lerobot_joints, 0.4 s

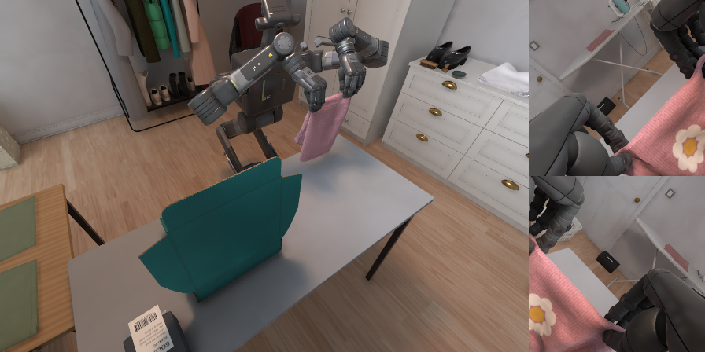R joints 116 39 -65 117 77 -91 60, 462 -78 326, 16 9 -98, 94 30 18, 2, tips 15 32 124, 22 49 125, 2 49 126, -13 47 122, -28 49 109. L joints 113 35 -62 116 75 -95 62, 461 66 327, 17 -9 -98, -94 29 -18, 3, tips 16 -31 124, 21 -48 125, 8 -49 126, -12 -47 121, -28 -49 109. Torso joints 190. Base. Camera 1022 -669 782, -59 39 -71, 56 83 -1
{"right_j1.pos": 115.5, "right_j2.pos": 38.5, "right_j3.pos": -64.8, "right_j4.pos": 116.9, "right_j5.pos": 77.0, "right_j6.pos": -91.1, "right_j7.pos": 60.4, "right_grip.pos": 2, "right_thumb_x.pos": 14.8, "right_thumb_y.pos": 31.8, "right_thumb_z.pos": 124.1, "right_index_x.pos": 21.9, "right_index_y.pos": 48.8, "right_index_z.pos": 125.2, "right_middle_x.pos": 1.8, "right_middle_y.pos": 48.7, "right_middle_z.pos": 126.5, "right_ring_x.pos": -12.8, "right_ring_y.pos": 47.4, "right_ring_z.pos": 121.7, "right_little_x.pos": -27.6, "right_little_y.pos": 48.9, "right_little_z.pos": 109.3, "left_j1.pos": 113.1, "left_j2.pos": 35.2, "left_j3.pos": -61.8, "left_j4.pos": 116.4, "left_j5.pos": 74.5, "left_j6.pos": -94.5, "left_j7.pos": 61.7, "left_grip.pos": 3, "left_thumb_x.pos": 15.8, "left_thumb_y.pos": -31.0, "left_thumb_z.pos": 123.9, "left_index_x.pos": 20.5, "left_index_y.pos": -48.5, "left_index_z.pos": 125.0, "left_middle_x.pos": 8.1, "left_middle_y.pos": -48.6, "left_middle_z.pos": 126.0, "left_ring_x.pos": -12.4, "left_ring_y.pos": -47.1, "left_ring_z.pos": 121.4, "left_little_x.pos": -27.6, "left_little_y.pos": -49.1, "left_little_z.pos": 109.2, "t1.pos": 189.5, "forward.pos": 0.0, "left.pos": 0.0, "turn_left.pos": 0.0}

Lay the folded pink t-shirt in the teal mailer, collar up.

{"right_j1.pos": 118.1, "right_j2.pos": 37.4, "right_j3.pos": -63.1, "right_j4.pos": 114.5, "right_j5.pos": 78.7, "right_j6.pos": -92.8, "right_j7.pos": 59.3, "right_grip.pos": 0, "right_thumb_x.pos": 17.9, "right_thumb_y.pos": 61.1, "right_thumb_z.pos": 112.4, "right_index_x.pos": 18.7, "right_index_y.pos": 31.6, "right_index_z.pos": 118.0, "right_middle_x.pos": 4.6, "right_middle_y.pos": 39.1, "right_middle_z.pos": 121.2, "right_ring_x.pos": -12.7, "right_ring_y.pos": 47.8, "right_ring_z.pos": 121.7, "right_little_x.pos": -27.6, "right_little_y.pos": 48.9, "right_little_z.pos": 109.3, "left_j1.pos": 116.0, "left_j2.pos": 34.1, "left_j3.pos": -60.2, "left_j4.pos": 114.0, "left_j5.pos": 76.1, "left_j6.pos": -96.3, "left_j7.pos": 60.4, "left_grip.pos": 0, "left_thumb_x.pos": 18.3, "left_thumb_y.pos": -59.4, "left_thumb_z.pos": 112.8, "left_index_x.pos": 19.2, "left_index_y.pos": -31.9, "left_index_z.pos": 117.1, "left_middle_x.pos": 4.9, "left_middle_y.pos": -38.9, "left_middle_z.pos": 120.3, "left_ring_x.pos": -12.4, "left_ring_y.pos": -47.0, "left_ring_z.pos": 121.4, "left_little_x.pos": -27.0, "left_little_y.pos": -48.7, "left_little_z.pos": 109.1, "t1.pos": 189.5, "forward.pos": 0.0, "left.pos": 0.0, "turn_left.pos": 0.0}
